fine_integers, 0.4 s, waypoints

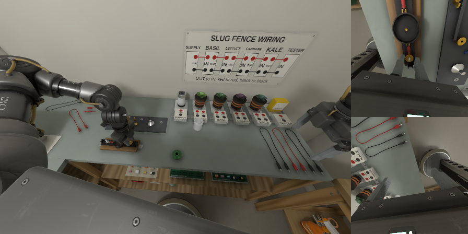R 428 -355 271, 0 0 -100, -100 -7 0, 110. L 376 335 56, 0 0 -100, 99 -16 0, 26. Base. Camera 126 19 613, 64 16 -75, 24 -97 0
42825,-35457,27081,-22943,21416,48,11000,37609,33536,5637,-23905,-20348,-33,2647,0,0,0

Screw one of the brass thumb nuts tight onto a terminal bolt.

42814,-35464,27076,-22945,21435,-40,11000,37616,33560,4772,-13019,-28559,8,47,26,0,5
